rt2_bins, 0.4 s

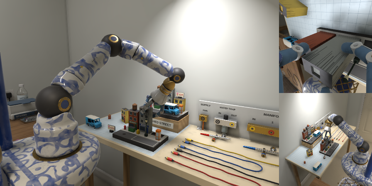R 519 -53 933, -8 60 -79, -49 -72 -50, 67, tips 0 -41 146, 35 20 146, -37 21 147. Base. Camera -205 -575 1206, 77 61 -19, 62 -78 1

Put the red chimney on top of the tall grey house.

0 128 128 141 128 128 128 134 128 127 129 128 128 128 129 128 128 128 128 128
